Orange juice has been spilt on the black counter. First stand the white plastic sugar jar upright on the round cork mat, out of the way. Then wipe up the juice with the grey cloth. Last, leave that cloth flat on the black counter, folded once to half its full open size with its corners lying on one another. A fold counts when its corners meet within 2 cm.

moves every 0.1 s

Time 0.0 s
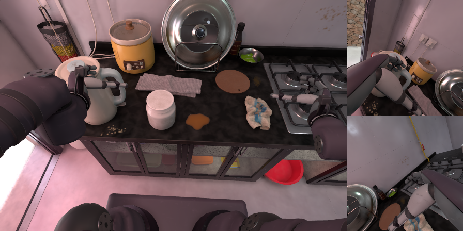C554 R597612360462538584588487545114t515476637i521609641m504609641r487610636l472611618e574531244 L448598358547547574584500446114t515524637i521391641m504391641r487390636l472389618e435536221

hold
Rt500499500i500502499
Rt500493496i500509495m500505497r500502499l500501500
Rt500484491i500517489m500514492r500510495l499506497
Rt500482487i500516488m500518488r500518489l498513491
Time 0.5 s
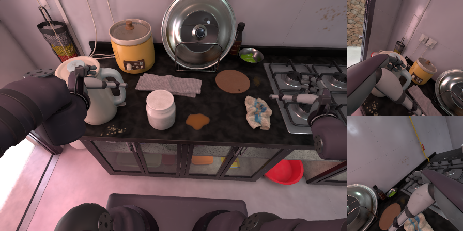C554 R597612360462538584588487545114t515467633i521619635m504616637r487614634l472612617e574531244 L448598358547547574584500446114t515524637i521391641m504391641r487390636l472389618e435536221

Rt500485487i500515488m500518486r500519486l498516488
Rm500511491l498516486
Rt500496496r500507494l499509492
Rl499505495
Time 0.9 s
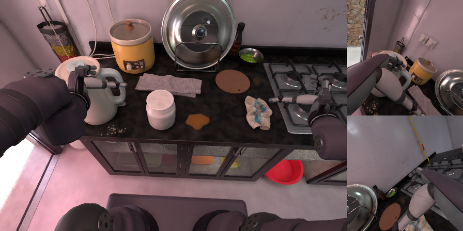C554 R597612359462538584588487545114t515452620i521633623m504633624r487633620l469632602e574531244 L448598358547547574584500446114t515524637i521391641m504391641r487390636l472389618e435536221

hold
R499500500l500501499
R496501502499499501500
R491504504498497501500
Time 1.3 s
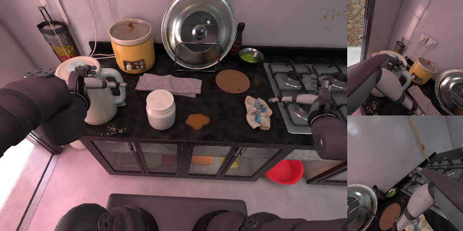C554 R597612360462538584588487545114t515452620i521634623m504634624r487634619l469634600e574531244 L448598358547547574584501446114t515524637i521391641m504391641r487390636l472389618e435536221

R483508508496495502500
R476512511494492503500
R468516514492490505500
R460520516490488505500
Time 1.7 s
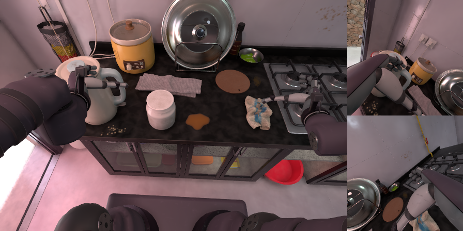C554 R590616362455541579585493552114t515452620i521634623m504634624r487634619l469634600e576532246 L448598358547547574584501446114t515524637i521391641m504391641r487390636l472389618e435536221

R453523517488486506500
R447525517486485505500
R441526517485484504500
R436528516484484503500
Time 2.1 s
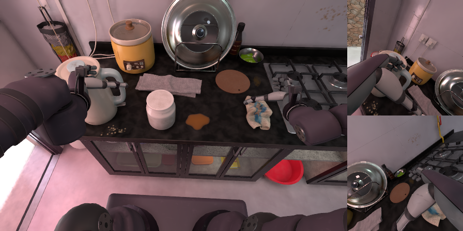C554 R574624367441548565576506565114t515452620i521634623m504634624r487634619l469634600e580533252 L448598358547547574584501446114t515524637i521391641m504391641r487390636l472389618e435536221

R433527516484484502500
R430526515484484500500
R429524515485485498500e513511538 L499499499
R433521515487487495500e512512539
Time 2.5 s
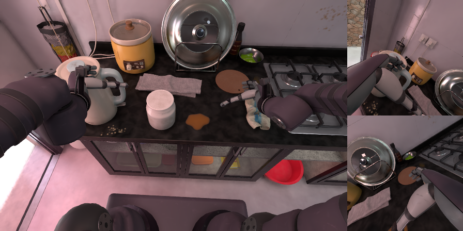C554 R552633371430556544563519575114t515452620i521634623m504634624r487634619l469634600e584535263 L448598358547547574584501446114t515524637i521391641m504391641r487390636l472389618e435536221

R443518515490490493500e511513538
R457515515493493491500e508512535
R472513515497496490500e503510530
R489512516501499490500e501508526
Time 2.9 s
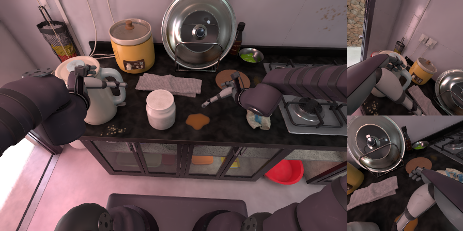C554 R537639375432566531557523579114t515452620i521634623m504634624r487634619l469634600e587539274 L448598357547547574584501446114t515524637i521391641m504391641r487390636l472389618e436536220

R504510518505502489500e499505521
R515508520507503489500e497504517
R522507519508503490500e496503513
R527505518509502490500e496502510
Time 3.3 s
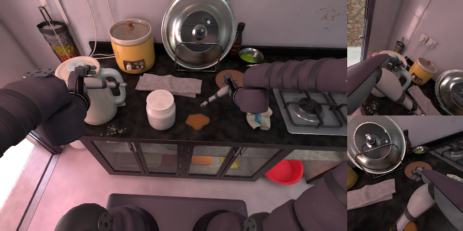C554 R540643381440571536561512579114t515452620i521634623m504634624r487634619l469634600e586541280 L448598357547547574584500446114t515524637i521391641m504391641r487390636l472389618e436536221

R528502518510502491500e495501508
R527498518512500492500e495500507
R522493519513499494500e494500507
R516490519514497495500e494500507
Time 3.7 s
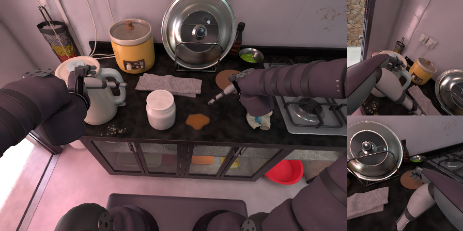C554 R549643387446572544561497579114t515452620i521634623m504634624r487634619l469634600e585541282 L448598357547547574584500446114t515524637i521391641m504391641r487390636l472389618e436536221

R509486519514495497500e494500507
R502483518514493498500e494500507
R495481516514491500500e494500506
R489480513513489502500e494500506
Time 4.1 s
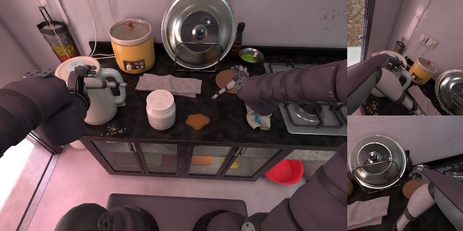C554 R551639393445566551556484581114t515452620i521634623m504634624r487634619l469634600e583541284 L448598357547547574584500446114t515524637i521391641m504391641r487390636l472389618e436536221

R483480510512487504500e494500505
R478481505510486505500e494499505
R474483500508484506500e494499504
R471485495506483506500e494499503
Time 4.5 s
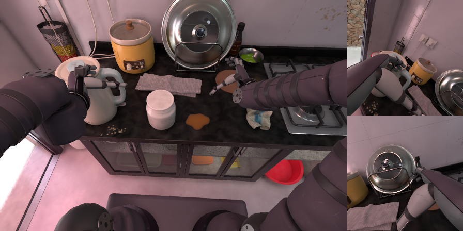C554 R545632396435558549544476586114t515452620i521634623m504634624r487634619l469634600e581541286 L448598357547547574584500446114t515524637i521391641m504391641r487390636l472389618e436536221

R470488490503482506500e494499503
R469491486501482506500e495499502
R469493483499482506500e495498502
R470496479497483506500e495499502
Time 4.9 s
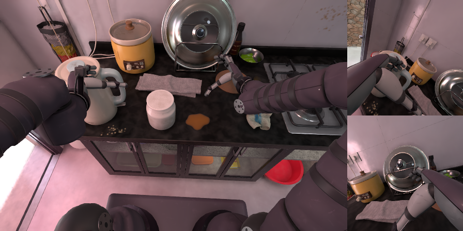C554 R534629392423553537528477593114t515452620i521634623m504634624r487634619l469634600e579541286 L448598357547547574584500446114t515524637i521391641m504391641r487390636l472389618e436536221

R472498476496483506500e495499501
R473500474495484506500e496499501
R475502473494484505500e496499501
R477503473493485504500e497499501
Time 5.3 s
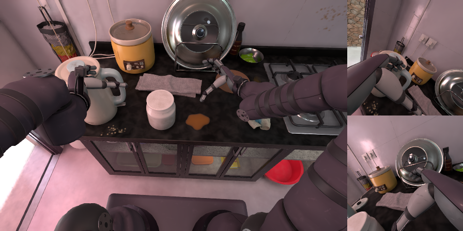C554 R525629384415549520513483598114t515452620i521634623m504634624r487634619l469634600e578540287 L448598357547547574584500446114t515524637i521391641m504391641r487390636l472389618e436536221

R479504473492486503500e497499500
R482505473492487503500e497499500
R484504474492488503500e497499500
R487504477493490502500e498499500
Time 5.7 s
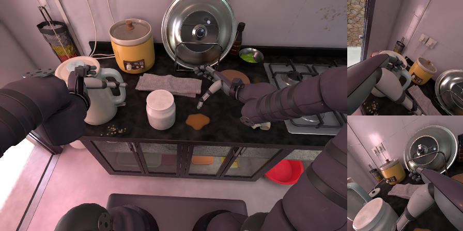C554 R520630376412548505500490599114t515452620i521634623m504634624r487634619l469634600e577540287 L448598357547547574584500446114t515524637i521391641m504391641r487390636l472389618e436536221

R489504479493491501500e498499500
R491503482494493501500
R492502485495494501500
R494502488496496501500
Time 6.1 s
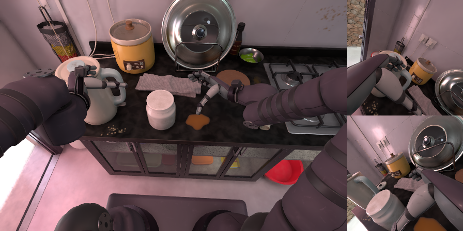C554 R516631369411546493491498600114t515452620i521634623m504634624r487634619l469634600e576540286 L448598357547547574584500446114t515524637i521391641m504391641r487390636l472389618e436536221

R496501491498497500500
R498501495499498500500
hold
hold
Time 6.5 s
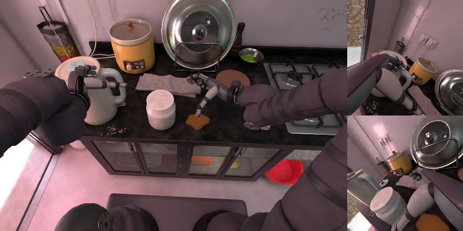C554 R515632367412546489488500599114t515452620i521634623m504634624r487634619l469634600e576540286 L448598357547547574584500446114t515524637i521391641m504391641r487390636l472389618e436536221

hold
hold
hold
R500499499
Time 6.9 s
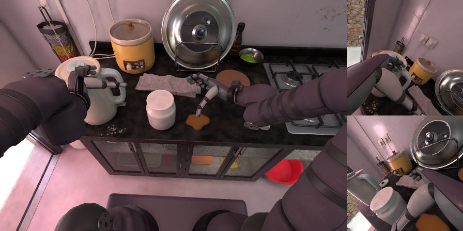C554 R515632367412545489488500599114t515452620i521634623m504634624r487634619l469634600e576540287 L448598357547547574584500446114t515524637i521391641m504391641r487390636l472389618e436536221

R500499498
hold
hold
hold
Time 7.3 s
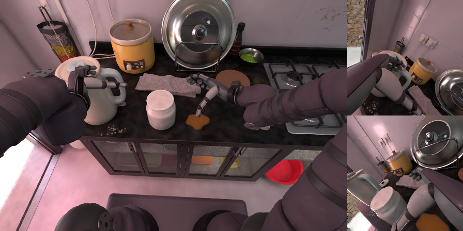C554 R515632366412546489488500599114t515452620i521634623m504634624r487634619l469634600e576540286 L448598357547547574584500446114t515524637i521391641m504391641r487390636l472389618e436536221

R495504499t500501501i500497502m500497502r500497502l501497503
R488510499t500505505i500495505m500495505r500494505l501495506
R478519498m500495504l501495505
R470527498i500495504m500495504r500495504l501495505
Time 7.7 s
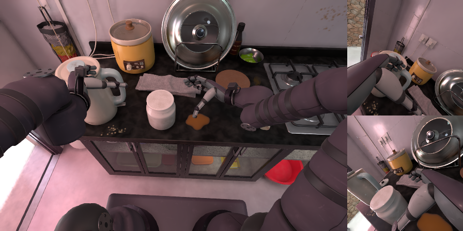C554 R512634366412545489488500599114t515456624i521629627m504629628r487629623l470629605e575540289 L448598358547547574584500446114t515524637i521391641m504391641r487390636l472389618e436536221

R465531498i500496503m500496503
R463533497t500501501
R463531497t500502502r500499501e474513531
R464527496t500501500i500498501m500499500
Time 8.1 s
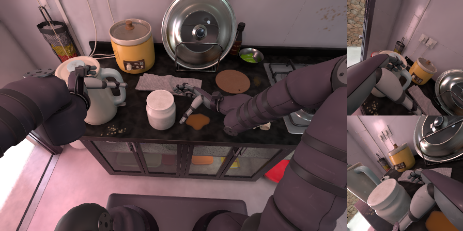C554 R501644366412545489487500599114t515458626i521626630m504625631r487626626l470626608e569544299 L448598357547547574584500446114t515524637i521391641m504391641r487390636l472389618e436536221

R466520496t500505503i500495502m500498501
R469514496t500501501i500499500m500501500
R474508496i500502500m500501500
R480505497i500503499
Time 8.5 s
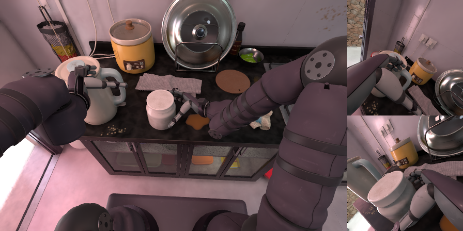C554 R491650365412545489487500599114t515460628i521624631m504625631r488626626l470626608e562547305 L448598357547547574584500446114t515524637i521391641m504391641r487390636l472389618e436536220

R487503497
R493501498
hold
hold
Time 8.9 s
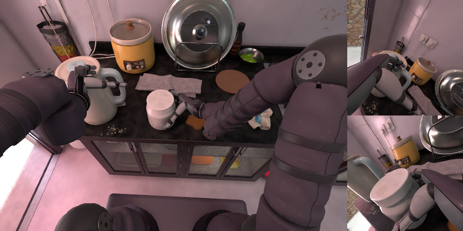C554 R488651364412546489488500599114t515460628i521625631m504625631r488626626l470626608e560547306 L448598357547547574584500446114t515524637i521391641m504391641r487390636l472389618e436536220

hold
Rt500504503i500495504m500495504r500495504l501495504
Rt500505504
Ri500494504m500494504r500494504l501495504
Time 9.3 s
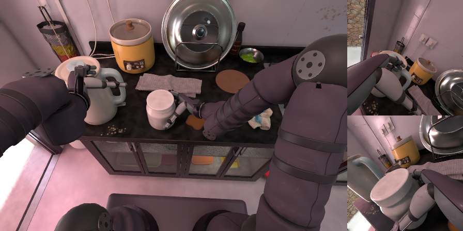C554 R488651364412546489488500599114t515462629i521623633m504623633r488623628l471623610e560547306 L448598357547547574584500446114t515524637i521391641m504391641r487390636l472389618e436536220

Rt500503502i500494504m500494504r500494503l501495504
Rt500502501i500494503m500494503r500494503l501495504
Rt500504502i500494503m500494503r500495503l501490506
Ri500494503m500494503r500496503l501491505
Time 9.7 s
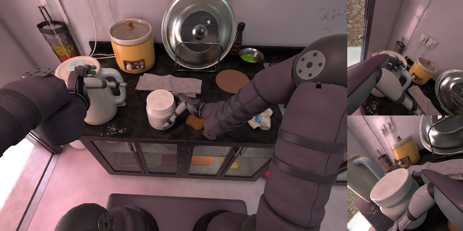C554 R488651364412546489488500599114t515467633i521614638m504614638r488615633l472613617e560547306 L448598357547547574584500446114t515524637i521391641m504391641r487390636l472389618e436536220

Rt500503501m500495502r500496503l501494503
Rt500502501i500496501m500495501r500495502l500494501
Rt500505503i500495501m500500499r500494501
Rm500501500r500495500
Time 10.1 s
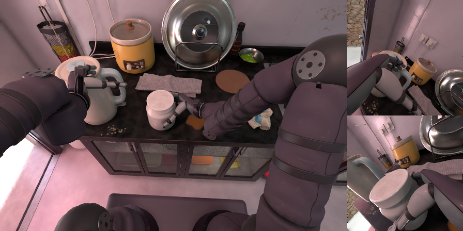C554 R488650364412546489488500599114t515471635i521608640m504609640r488609636l473601622e560547306 L448598357547547574584500446114t515524637i521391641m504391641r487390636l472389618e436536220

Rt500506503i500494500r500496500l500497499
Rt500509503i500494501m500498500r500497500l500505499
Rt500526507i500485502m500493500r500497500
Rt501542508i499475503m500488501r500494501l500505500
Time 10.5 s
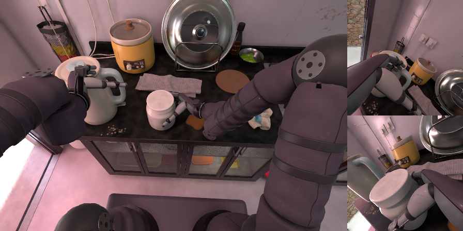C554 R488651364412546489488500599114t515478638i521608640m504609640r488606636l472606620e560547306 L448598357547547574584500446114t515524637i521391641m504391641r487390636l472389618e436536220

Rt501542506i499470502m500487501r500491501
Rt500543506i499464500m500480501l500498501
Rt500543505l500494500
hold
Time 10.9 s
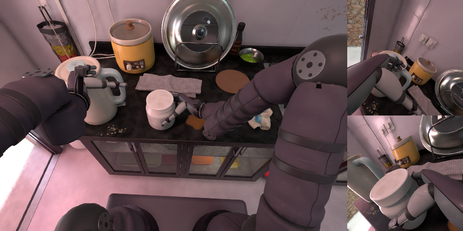C554 R488650364412546489488500599113t516480639i521608640m504609640r487606636l473603621e560547306 L448598357547547574584500446114t515524637i521391641m504391641r487390636l472389618e436536220

Rt499544506r501491501
hold
hold
R501493499
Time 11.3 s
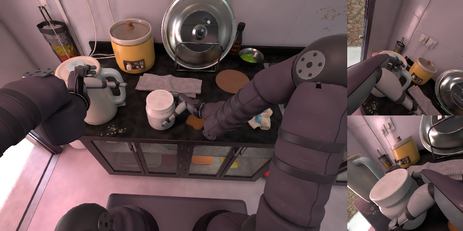C554 R488650364412546489488499599114t515479639i521607640m504608640r488606636l472601620e560547306 L448598357547547574584500446114t515524637i521391641m504391641r487390636l472389618e436536220

R503486499
R508474501499501500500
R515466504500503500500
R526466510500506500500
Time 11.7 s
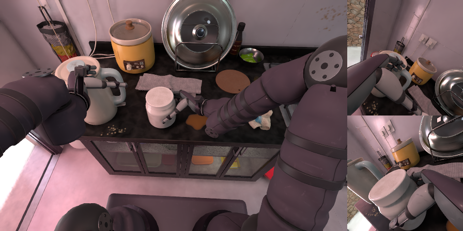C554 R490645365412546490489500599112t515480639i521606640m504607641r488604636l472601620e563544301 L448598357547547574584500446114t515524637i521391641m504391641r487390636l472389618e436536220

R536471517500510500500
R547480525500514500500
R553487531500517501500t500543506m501483500
R558492534500518501500e509498493
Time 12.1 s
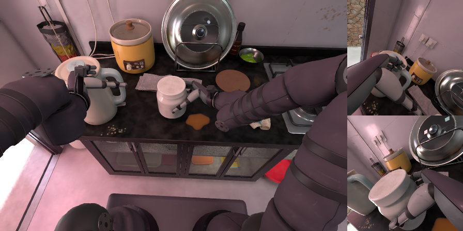C554 R502637372411546501501500600112t515479639i521606640m504607641r488603636l472601620e568541293 L448598357547547574584500446114t515524637i521391641m504391641r487390636l472389618e436536220

R559495535500519500500e506499496
R560495536501519500500
R559496536501520500500
R560496536501520500500
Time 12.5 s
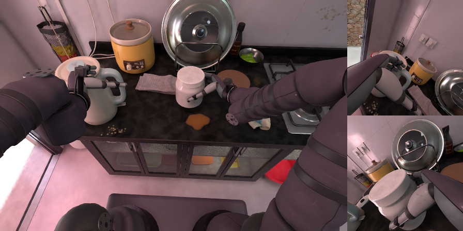C554 R518636383412545517519500598112t514479639i521606640m504607641r488604636l472601620e571541293 L448598357547547574584500446114t515524637i521391641m504391641r487390636l472389618e436536221

R559498535500520500500
R559499534500519499500
R559500534501519499500t500542506i499465500r500493501
R560501534501519499500
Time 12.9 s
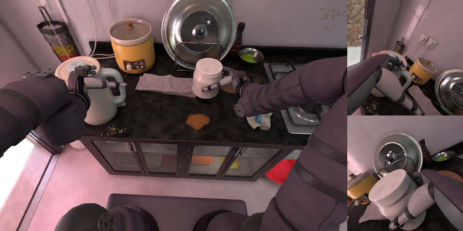C554 R539636397419545537542500591112t514479639i521606640m504607641r488603636l472601620e572542294 L448598357547547574584500446114t515524637i521391641m504391641r487390636l472389618e436536220

R559503534501519499500
R559503534501520499500
R559503534502519499500e494511519
R557503533502519499500
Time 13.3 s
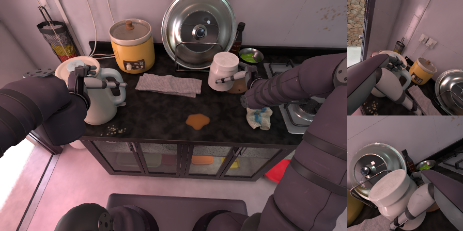C554 R559637409429546553559499581112t514479639i521606640m504607641r487603637l472601620e572545299 L448598357547547574584500446114t515524637i521391641m504391641r487390636l472389618e436536220

R553505532502518499500t501541506m500484500
R544511527501515499500
R533518520501511499500
R520523511500507499500
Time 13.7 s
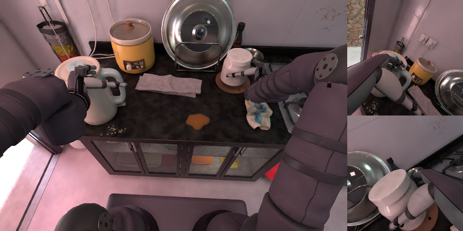C554 R574641418439545565572497570112t515479639i521606640m504607641r487603637l472601620e571550306 L448598357547547574584501446114t515524637i521391641m504391641r487390636l472389618e436536220

R510524505
R504519501
R501513500
Rt500540506i499465500r501493501
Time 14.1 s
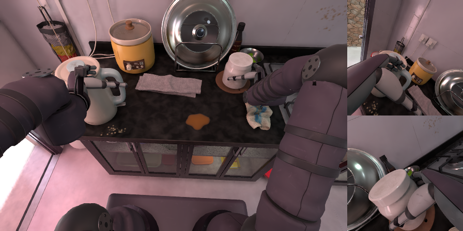C554 R575650421442546567574497567112t515479639i521606640m504607641r487603637l472601620e568557312 L446600359547547574584500446114t515524637i521391641m504391641r487390636l472389618e433539222

R500502499
hold
hold
hold
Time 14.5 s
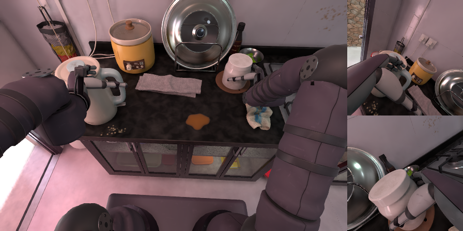C554 R575651421442546567574497567112t515479639i521606640m504607641r487603637l472601620e568557312 L446600359547547574584500446114t515524637i521391641m504391641r487390636l472389618e433539222

Rt500529506i499473501m501488500r501495500
Rt500510503i500491501m500496500r500498500
Rt500499500i500501500m500501500r500501500l500501500
Rt500498499i500503500m500503499r500503500l500504500
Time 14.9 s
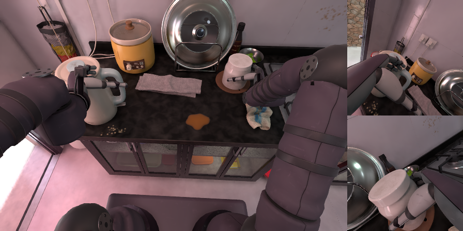C554 R575651421442546567574497567114t514476638i521607640m504607641r487604637l472601620e568557312 L446600359547547574584500446114t515524637i521391641m504391641r487390636l472389618e433539222

Rt500498499i500505499m500505498r500505500l500502501
Rt501488493i500513493m500511493r500513495l499514494
Rt501487493i500513493m500513493r500513494l499513493
Rt501491495i500506496m500506497l499512493
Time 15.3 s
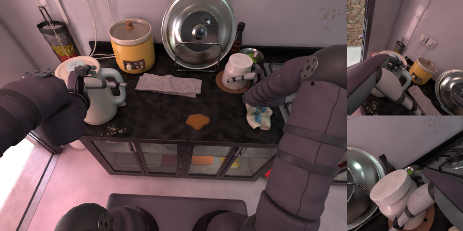C554 R577648420441546567574497567114t515465632i521620634m504619634r487616632l471615616e570555311 L448598357547547574584500446114t515524637i521391641m504391641r487390636l472389618e436536220

Rt500499500i500499501m500499501
Rt500502501i500497502
hold
Rt500502501
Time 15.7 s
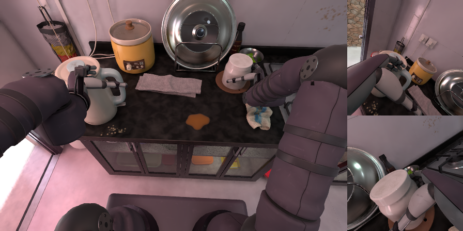C554 R577648420441546567574497567114t515465632i521619635m504618635r487619631l471619613e570555311 L448598357547547574584500446114t515524637i521391641m504391641r487390636l472389618e436536220

hold
hold
R505496494t500492494i500512490m500513490r500508493l499511491
R511491487t500487489i500515488m500515488r500514488
